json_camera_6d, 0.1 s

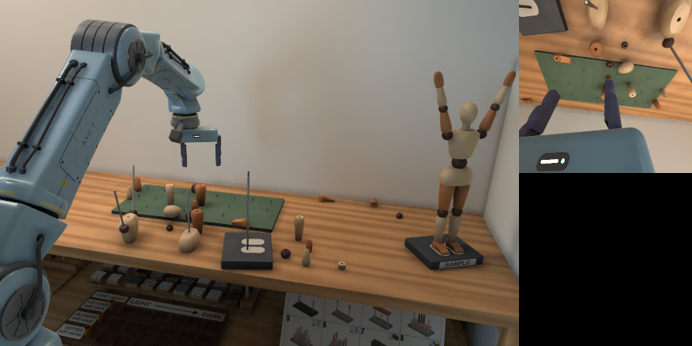R -182 -28 1085, -1 96 29, -99 4 -14, 72. Camera 541, 2 -94 -34
{"arm": {"position": [-0.182, -0.028, 1.085], "rotation": [0.142, 0.288, -0.947, -0.990, 0.036, -0.138], "gripper": 0.072}}

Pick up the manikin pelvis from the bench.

{"arm": {"position": [-0.174, -0.024, 1.040], "rotation": [-0.079, 0.319, -0.944, -0.997, -0.043, 0.069], "gripper": 0.072}}
